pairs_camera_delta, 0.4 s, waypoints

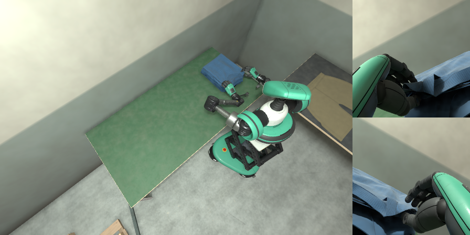R 625 -424 1572, -67 -20 72, -39 -72 -57, 18, tips 15 29 125, 21 62 125, 4 62 125, -12 63 122, -27 65 109. L 452 -305 1527, -30 -48 83, 39 73 56, 17, tips 15 -32 124, 21 -63 125, 4 -63 125, -12 -65 122, -27 -65 110. Base. Camera 1366, -4 -42 -91

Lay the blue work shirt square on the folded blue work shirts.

R: position x=+1 y=-1 z=-6 grip=+13 thumb thumb_x=+0 thumb_y=-5 thumb_z=+0 index index_x=+0 index_y=+8 index_z=+0 middle middle_x=+0 middle_y=+8 middle_z=+0 ring ring_x=+0 ring_y=+8 ring_z=+0 little little_x=+0 little_y=+7 little_z=+0 | L: position x=+0 y=-1 z=-5 rotation rx=+0.1 ry=+0.0 rz=+0.0 grip=+16 thumb thumb_x=+0 thumb_y=+8 thumb_z=+1 index index_x=+0 index_y=-7 index_z=+0 middle middle_x=+0 middle_y=-8 middle_z=+1 ring ring_x=+0 ring_y=-7 ring_z=+0 little little_x=+0 little_y=-9 little_z=+0
